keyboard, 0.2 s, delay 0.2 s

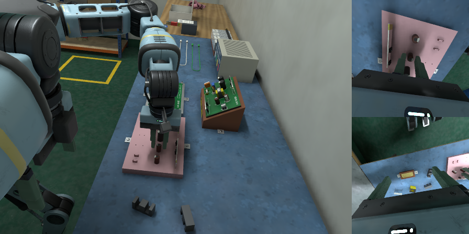R -168 324 274, 0 100 0, 5 0 100, 110. L -3 514 562, 0 100 0, -100 0 6, 24. Base. Camera 545, 6 59 81, 100 -9 0

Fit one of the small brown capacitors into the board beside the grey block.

L> f2
